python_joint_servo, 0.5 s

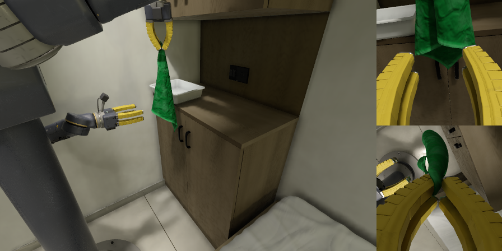R joints 113 35 -97 115 133 -97 -107, 522 -108 1188, 14 10 -98, 59 -81 0, 0. L joints 4 18 -67 129 -40 -70 -100, 409 -38 932, 95 -31 -7, -31 -95 0, 60. Camera -66 -660 1260, 71 52 -47, 58 -81 -2
right.servo_j([1.978, 0.608, -1.686, 2.012, 2.318, -1.695, -1.866])
right.gripper.move(0.000)
left.servo_j([0.064, 0.319, -1.177, 2.248, -0.699, -1.221, -1.748])
left.gripper.move(0.060)

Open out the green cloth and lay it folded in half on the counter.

left.gripper.move(0.059)
